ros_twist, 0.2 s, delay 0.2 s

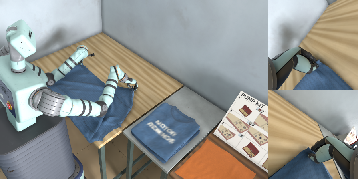R 656 -197 27, 7 -5 -100, 76 -65 9, 1, tips 14 35 102, 18 50 105, 4 49 104. L 550 257 26, -1 1 -100, -20 -98 0, 0, tips 15 -36 102, 18 -48 105, 3 -46 104. Base. Camera -207 -1027 1174, 52 49 -69, 72 -70 5

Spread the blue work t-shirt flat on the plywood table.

right_twist: {linear: {x: 0.045, y: -0.009, z: 0.006}, angular: {x: -0.09, y: -0.16, z: 0.24}}
right_gripper: {position: 0.000}
right_thumb: {thumb_x: 0.005, thumb_y: 0.005, thumb_z: -0.003}
right_index: {index_x: 0.000, index_y: 0.000, index_z: 0.000}
right_middle: {middle_x: 0.000, middle_y: 0.000, middle_z: 0.000}
left_twist: {linear: {x: 0.030, y: 0.047, z: 0.010}, angular: {x: 0.00, y: 0.01, z: -0.11}}
left_gripper: {position: 0.000}
left_thumb: {thumb_x: 0.000, thumb_y: 0.000, thumb_z: 0.000}
left_index: {index_x: 0.000, index_y: 0.000, index_z: 0.000}
left_middle: {middle_x: 0.000, middle_y: 0.000, middle_z: 0.000}
cmd_vel: {linear: {x: 0.000, y: 0.000}, angular: {z: 0.00}}
